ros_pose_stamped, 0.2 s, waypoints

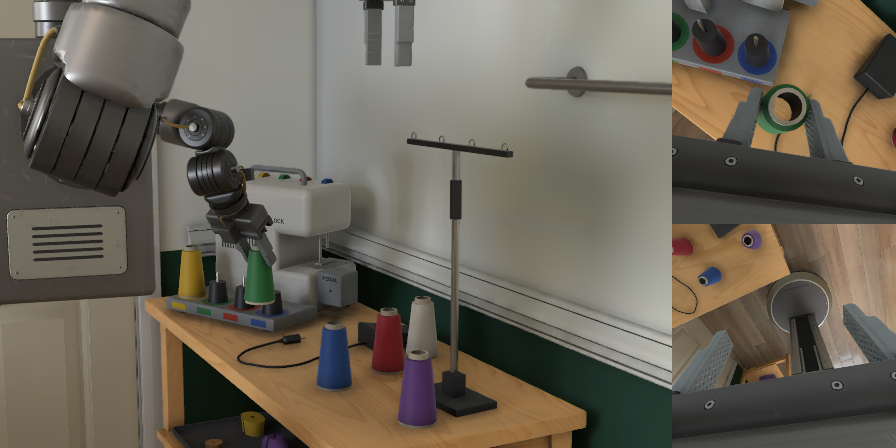R 455 27 539, 0 0 -100, 0 -100 0, 110. L 393 587 168, 45 37 -81, 63 -78 0, 42. Base. Camera 39 -1218 544, 26 95 -17, 96 -27 0
right_pose: {position: {x: 0.4554, y: 0.0274, z: 0.5395}, orientation: {x: 1.000, y: 0.000, z: 0.000, w: 0.000}}
right_gripper: {position: 0.1100}
left_pose: {position: {x: 0.3930, y: 0.5875, z: 0.1677}, orientation: {x: -0.897, y: -0.317, z: -0.289, w: 0.103}}
left_gripper: {position: 0.0423}
base: {forward: 0.0000, left: 0.0000, turn_left: 0.000}

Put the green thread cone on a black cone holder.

right_pose: {position: {x: 0.4561, y: 0.0265, z: 0.5393}, orientation: {x: 1.000, y: 0.000, z: 0.000, w: 0.000}}
left_pose: {position: {x: 0.3809, y: 0.6434, z: 0.1879}, orientation: {x: -0.891, y: -0.333, z: -0.290, w: 0.108}}
left_gripper: {position: 0.0385}
